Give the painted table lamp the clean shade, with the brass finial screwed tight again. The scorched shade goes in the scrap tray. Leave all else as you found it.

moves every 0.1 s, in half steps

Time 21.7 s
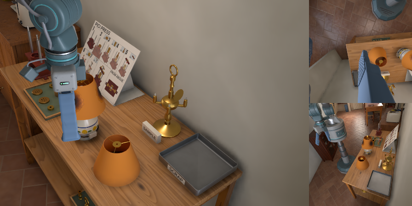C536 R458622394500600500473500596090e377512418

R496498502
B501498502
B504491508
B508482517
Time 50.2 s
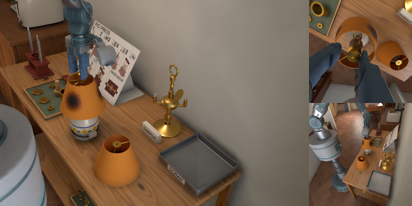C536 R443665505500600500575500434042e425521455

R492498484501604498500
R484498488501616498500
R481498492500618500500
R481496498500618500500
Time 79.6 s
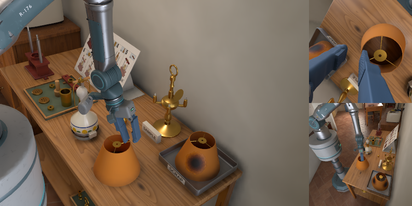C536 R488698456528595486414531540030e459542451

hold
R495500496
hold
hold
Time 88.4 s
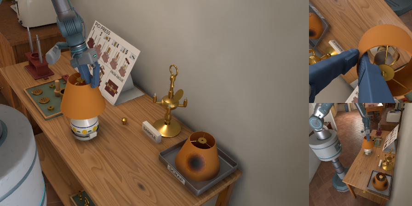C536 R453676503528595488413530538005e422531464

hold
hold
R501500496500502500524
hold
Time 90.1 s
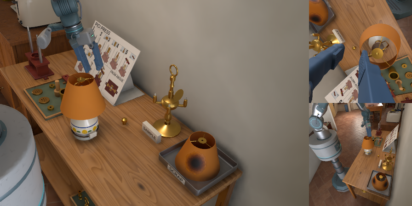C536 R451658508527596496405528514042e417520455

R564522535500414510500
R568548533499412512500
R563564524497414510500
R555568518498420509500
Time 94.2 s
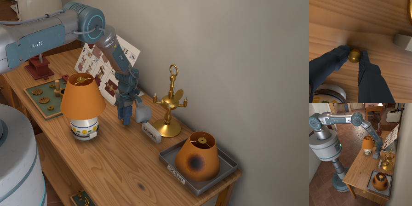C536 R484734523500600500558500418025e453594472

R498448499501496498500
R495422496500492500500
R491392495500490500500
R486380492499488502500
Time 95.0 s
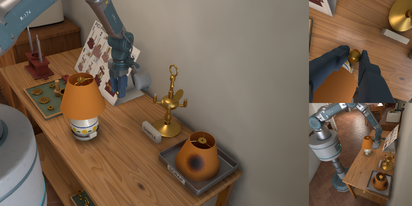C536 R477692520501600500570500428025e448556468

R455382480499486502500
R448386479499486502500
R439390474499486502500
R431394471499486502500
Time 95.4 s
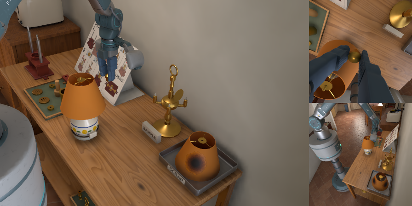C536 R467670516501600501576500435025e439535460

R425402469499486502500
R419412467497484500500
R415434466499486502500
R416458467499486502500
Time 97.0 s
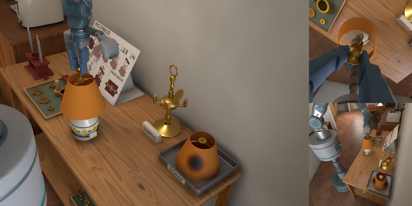C536 R443660506500600500585500447025e424519453

R500518497
R500512497
R501510496
R501510496
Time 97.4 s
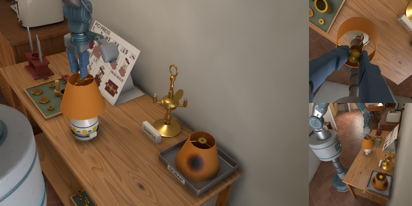C536 R443664506500600500585500447025e424521454

R500508497
R501504498
R500500497
hold
hold
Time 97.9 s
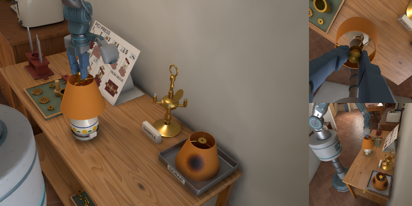C536 R443665506500600500585500447025e425522455

R498502496502524501500
R495502493502550501500
R493504492502582501500
R490504490500604500500
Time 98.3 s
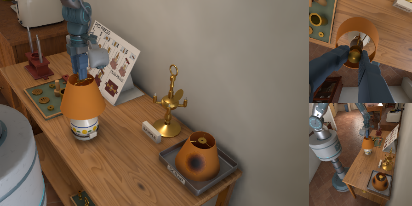C536 R443665505500600500564500423025e424521455

R488504493500616500500
R487504494500618500500
R487504497502618501500
R487504500502618501500
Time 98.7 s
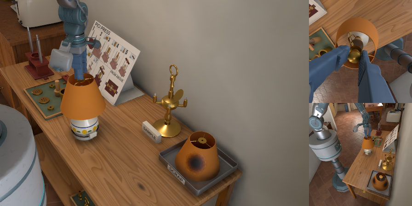C536 R440665505501600500476500403025e423521455

R488504503500618503500
R489504504502618501500
R491504505502618501500
R494504508502618501500
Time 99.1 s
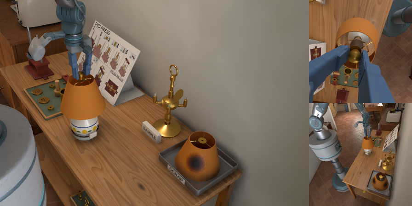C536 R438665506501600500418500443025e422521456

R495504509502620501500
R498504509502620501500
R501504508502618501500
R504504508503618500500
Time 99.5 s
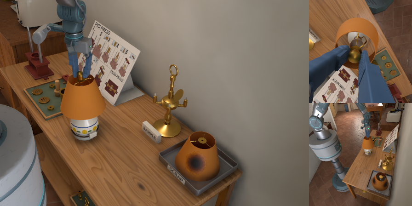C536 R438665509500600499406500534025e422522457

R507504508503618500500
R508504506503618500500
R509504505501618498500
R512504501501618498500
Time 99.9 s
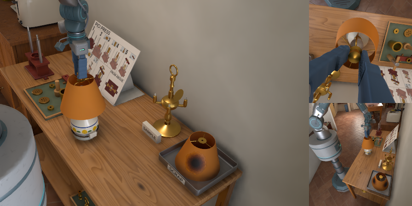C536 R439665511500600500462500592025e422523457

R511504499501620498500
R512504497501620498500
R512504494501618498500
R512504491501618498500
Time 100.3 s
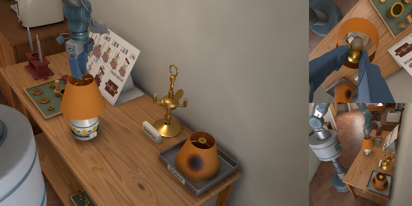C536 R442665511500600500543500590025e424524457

R510504490500618500500
R507504488500620500500
R506504487498620499500
R504504485498614499500
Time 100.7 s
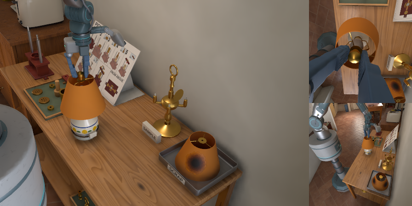C536 R444665509500600500596500528025e425523456

R501502486498594499500
R500500490498570499517
R499500492498540499500
hold
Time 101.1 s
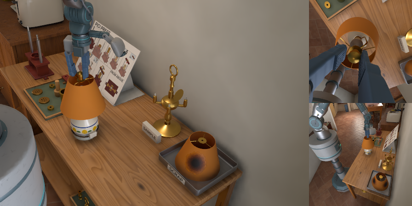C536 R444666507500600500599500486041e425522456

hold
R498498499500496500500
R503496500500476500500
R508496503500452500500
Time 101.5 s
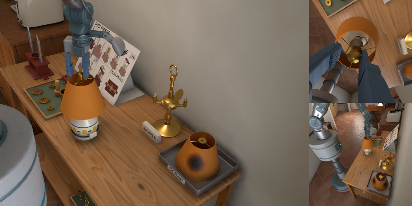C536 R444666508500600500600500492042e425523456

R507496511500420500500
R502498514500396500500
R494498513502384501500
R490496513502382501500
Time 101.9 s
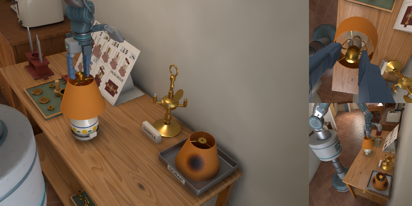C536 R444666511500600500577500564042e425524457

R487496510502382501500
R484496508500384500500
R482498504500384500500
R480498499502382501500
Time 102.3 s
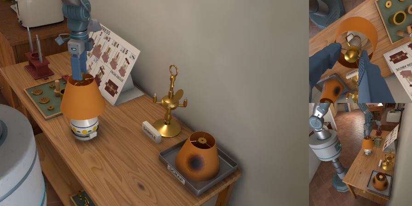C536 R441666513501600499504501600042e423524458

R481498495502382501500
R482496491502384501500
R483496486500384500500
R485498483499384502500
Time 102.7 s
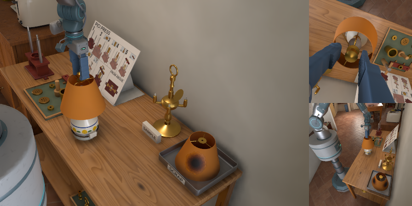C536 R437665511501600500429500570042e421523458

R489498481499382502500
R493498479499382502500
R497496478500382500500
R500498477500384500500
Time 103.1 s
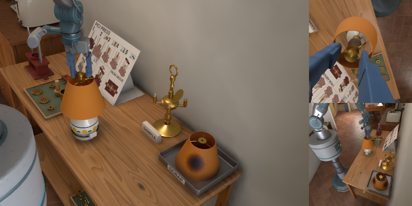C536 R436665508501600500400501493042e420521456

R505498478499384502500
R509498479499384502500
R512498481500382500500
R515498484500382500500
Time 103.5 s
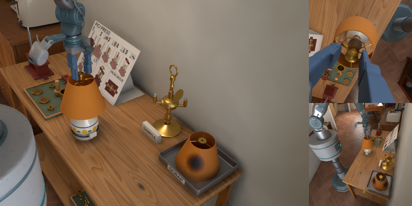C536 R438666504500600501438500421042e422520455

R516498487498382499500
R519498489498384499500
R519496495500384500500
R520496501500382500500
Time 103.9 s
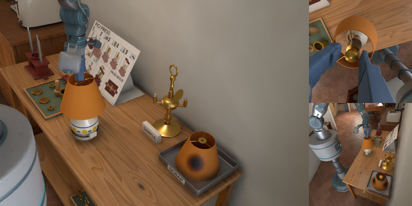C536 R441665503499600500516500401042e424520454

R516498505501382498500
R514498508501386498500
R508498509501406498500
R504496508501432498500
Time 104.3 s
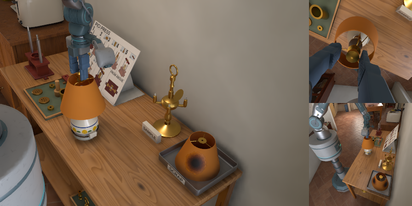C536 R444666505500600500579500438042e425521455

R499498504500464500500
R497496500500488500500
hold
hold
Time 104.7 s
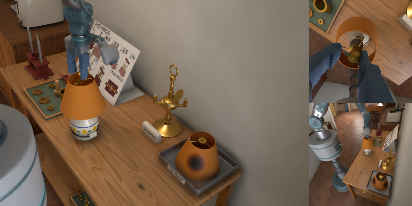C536 R443665506500600500585500447042e425522455

R500498497
hold
R500498497500500500460
R500498497500500500460
R500498497500500500460
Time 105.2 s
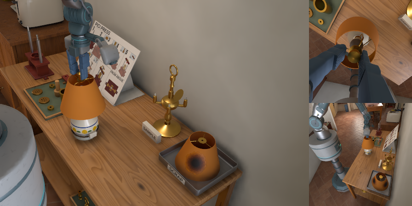C536 R443665506500600500585500447026e425522455

hold
R500498497500504500500
R498500496502522501500
R495502493502548501500
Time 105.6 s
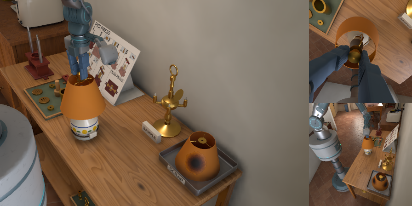C536 R443665506500600500581500442025e425522455

R493502492500580500500
R489502491500604500500
R488502493500616500500
R487502494500618500500
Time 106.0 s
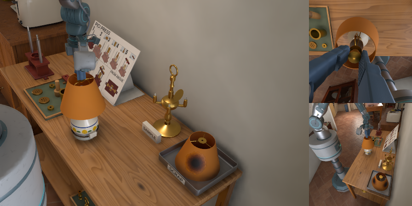C536 R442666505501600500528500404025e424521455

R487502497502618501500
R487502500502618501500
R488502503502618501500
R489502507502618501500
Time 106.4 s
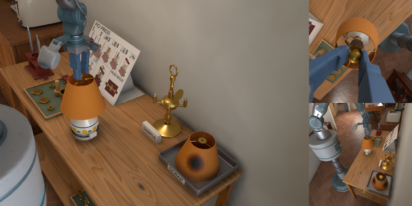C536 R439666505501600500447500415025e422521455

R491502508502618501500
R493502509502618501500
R497502510503618500500
R500502510503618500500
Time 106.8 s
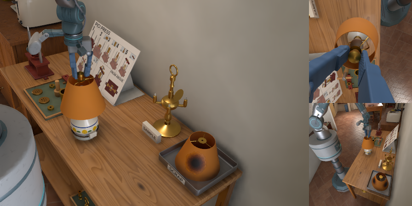C536 R438666507500600499402500482025e422522456

R503502510503618500500
R505502509503618500500
R507502508501620498500
R509502507501620498500
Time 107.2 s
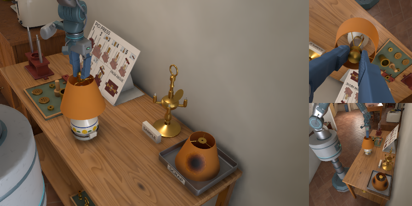C536 R438666510500600499421500561025e422523457

R512502504501618498500
R512502501501618498500
R513502500501618498500
R514502496501618498500
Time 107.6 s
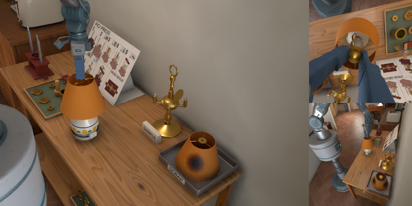C536 R440666511499600500493500600025e423524458

R513502493500618497500
R512502491500618497500
R511502489498620499500
R508502486500620500500
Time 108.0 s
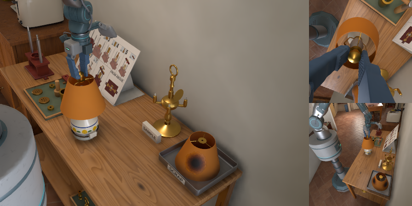C536 R443666510500600500561500579025e425524457

R507502485500618500500
R504502485498614499500
R501500486498596499500
R499500489498570499517
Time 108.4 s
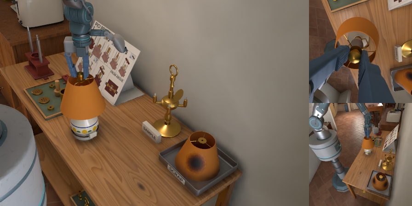C536 R444666508500600501600500503025e425523456

R499498492500538500500
R499498494500514500500
hold
R500498497498496499500
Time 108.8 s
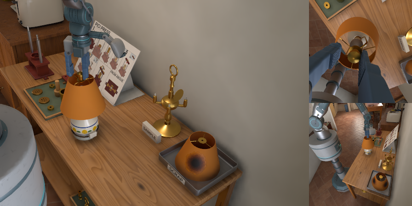C536 R444666507500600501599500485042e425522456

R503496500500476500500
R506496505500452500500
R507496511500420500500
R503498515500396500500
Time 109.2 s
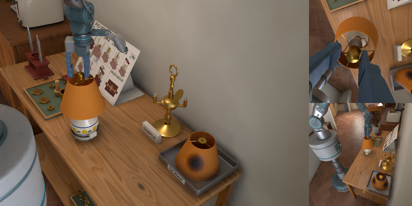C536 R445666509500600500598500517042e425523456

R496498515500384500500
R490496513500382500500
R485496509502382501500
R484496508502384501500
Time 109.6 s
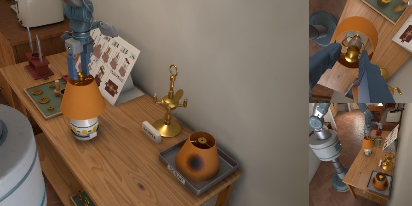C536 R444666512500600499562500579042e424524458

R482498504502384501500
R480498499500382500500
R481498495500382500500
R482496491502384501500
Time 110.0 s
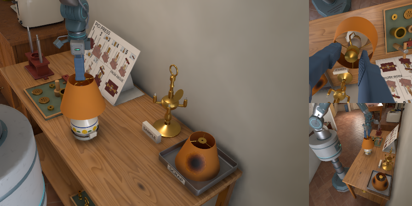C536 R439666513501600500473500596042e422524458

R483498486500384503500
R485498483499384502500
R489498481500382500500
R493498479500382500500
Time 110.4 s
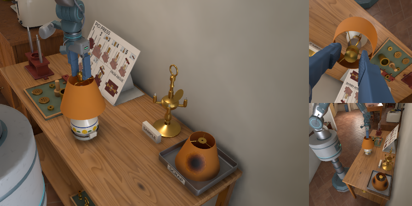C536 R436666510501600500410500544042e420522457

R497496478499382502500
R500496477499384502500
R506498479500384500500
R509498479500384500500
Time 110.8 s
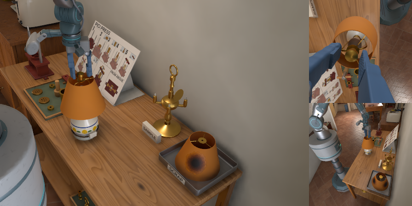C536 R436666506500600501407500463042e421521456

R510498480498382499500
R514498483498382499500
R517498488498382499500
R519498492500384500500
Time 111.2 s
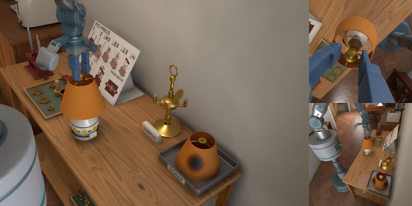C536 R438666504500600500456501410042e423520455

R519496495500384500500
R520496498498382499500
R518496504498382499500
R514498508500386500500
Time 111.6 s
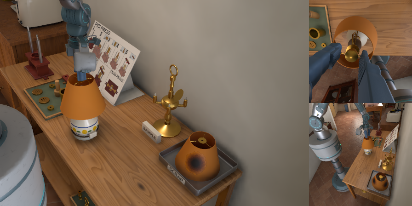C536 R443665504500600500547500412042e425521454

R507498511500406500500
R504498508501432498500
R499498504501464498500
R497498500
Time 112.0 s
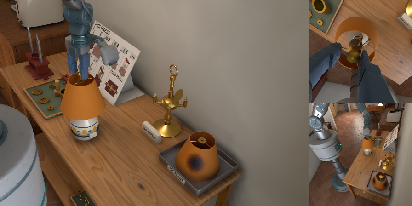C536 R444666506500600500584500446042e425522455

hold
hold
hold
R500496497
R500494497500500500460
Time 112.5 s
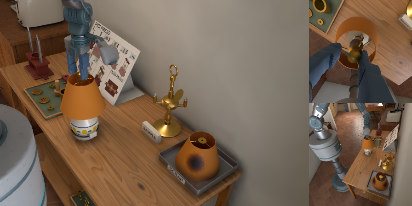C536 R443666506500600500584500446042e425522455

R500496497500498500460
R500496497500498500460
R500498497500500500464
hold
